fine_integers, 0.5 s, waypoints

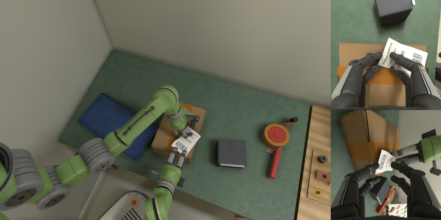R 469 0 1012, 79 37 -50, 45 21 87, 25, tips 18 -22 147, 18 19 146, -18 19 146, -18 -21 146. L 580 56 987, 15 -31 -94, -91 -41 -1, 15, tips 19 16 147, 18 -16 147, -18 -19 148, -18 18 147. Base. Camera 317 -156 1901, 26 34 -90, 71 -70 -6
46911,46,101176,12596,19667,11430,2514,1836,-2212,14667,1842,1902,14641,-1842,1916,14621,-1842,-2117,14612,57976,5569,98707,24583,-15860,4396,1503,1855,1552,14696,1842,-1551,14671,-1842,-1923,14771,-1842,1800,14729,0,0,0

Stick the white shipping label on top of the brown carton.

46266,-205,101971,12609,19687,11411,2481,1866,-2130,14668,1842,2010,14642,-1842,2041,14621,-1842,-2080,14632,57965,5684,97880,24471,-15944,4297,1484,1869,1528,14648,1842,-1552,14712,-1842,-1941,14846,-1842,1196,14595,8,31,2
